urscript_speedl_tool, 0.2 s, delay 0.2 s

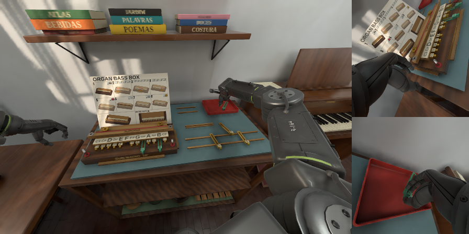R 305 447 674, 2 100 3, 44 -4 90, 19, tips 12 23 104, 20 54 105, 5 54 105, -8 36 47, -18 35 43. L -467 368 297, 0 100 0, -49 0 -87, 32, tips 12 -17 104, 20 -62 105, 5 -61 105, -8 -34 55, -18 -32 50. Base. Head -24 40. Camera 520, 0 64 76, 100 0 0

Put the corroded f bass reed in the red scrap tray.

speedl(in_tool([0.000, -0.004, 0.081, -0.03, 0.02, -0.04]), a=5) # right
rq_move(242) # right
set_thumb([0.000, 0.000, 0.000]) # right
set_index([0.000, 0.000, 0.000]) # right
set_middle([0.000, 0.000, 0.000]) # right
set_ring([0.000, 0.000, 0.000]) # right
set_little([0.000, 0.000, 0.000]) # right
speedl(in_tool([0.000, 0.000, 0.000, 0.00, 0.00, 0.00]), a=5) # left
rq_move(155) # left
set_thumb([0.000, 0.000, 0.000]) # left
set_index([0.000, 0.000, 0.000]) # left
set_middle([0.000, 0.000, 0.000]) # left
set_ring([0.000, 0.000, 0.000]) # left
set_little([0.000, 0.000, 0.000]) # left
set_base([0.000, 0.000, 0.00])
set_head([0.00, 0.00])
